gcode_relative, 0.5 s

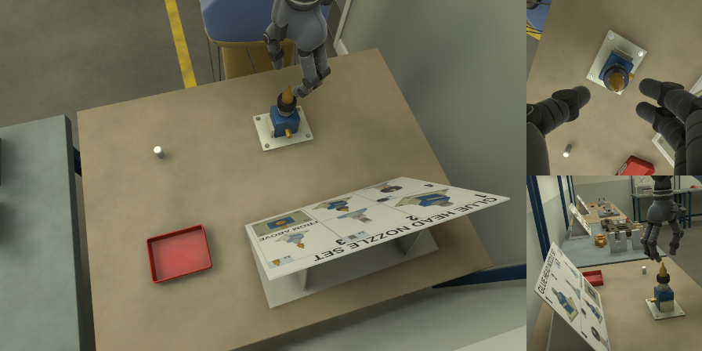R 495 3 219, 0 0 -100, 82 57 0, 55, tips 0 -39 177, 15 38 178, -15 38 178. Camera 941 -115 763, -38 6 -92, 10 99 2

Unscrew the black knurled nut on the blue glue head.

G91 G1 X2.8 Y-1.0 Z-64.1 A0.0 B0.0 C0.0 S51.4
M100 (thumb) 0.0 4.9 -1.5
M100 (index) 0.0 -3.4 -1.1
M100 (middle) 0.0 -3.4 -1.1
